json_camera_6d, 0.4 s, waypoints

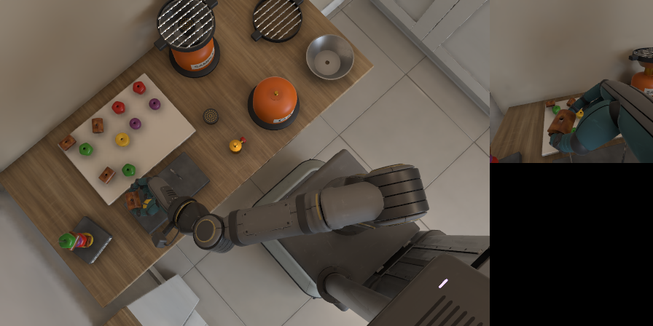R -227 74 886, -77 26 58, -21 -97 16, 20, tips 14 15 104, 13 57 105, 6 38 53. Base. Camera 1084, 0 -16 -99
{"arm": {"position": [-0.227, 0.074, 0.886], "rotation": [-0.604, 0.002, -0.797, -0.209, -0.965, 0.156], "gripper": 0.020, "thumb": [0.014, 0.015, 0.104], "index": [0.013, 0.057, 0.105], "middle": [0.006, 0.038, 0.053]}, "base": [0.000, 0.000, 0.000]}

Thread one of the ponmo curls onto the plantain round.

{"arm": {"position": [-0.227, 0.085, 0.953], "rotation": [-0.604, 0.002, -0.797, -0.210, -0.965, 0.156], "gripper": 0.005, "thumb": [0.015, 0.026, 0.102], "index": [0.014, 0.048, 0.103], "middle": [0.006, 0.038, 0.053]}, "base": [0.000, 0.000, 0.000]}
